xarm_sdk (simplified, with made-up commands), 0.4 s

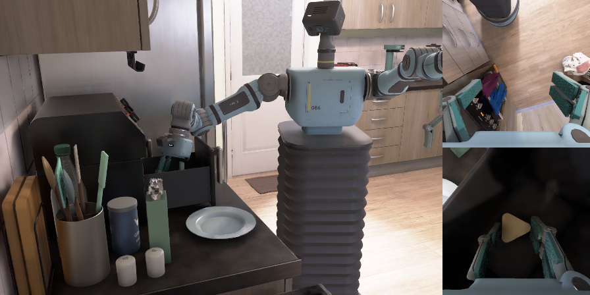R 418 -534 72, 33 -19 -93, -50 -87 0, 55. L 553 212 225, 0 0 -100, 0 100 0, 120. Camera 1483 -312 500, -96 -6 -28, -5 100 -2
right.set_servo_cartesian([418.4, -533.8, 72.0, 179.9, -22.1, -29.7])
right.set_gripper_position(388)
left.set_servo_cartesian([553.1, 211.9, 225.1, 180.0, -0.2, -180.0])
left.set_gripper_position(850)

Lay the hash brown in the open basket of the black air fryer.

right.set_servo_cartesian([418.4, -534.0, 68.5, 179.9, -22.2, -29.7])
right.set_gripper_position(370)
left.set_servo_cartesian([552.7, 211.8, 220.7, 180.0, -0.1, -180.0])
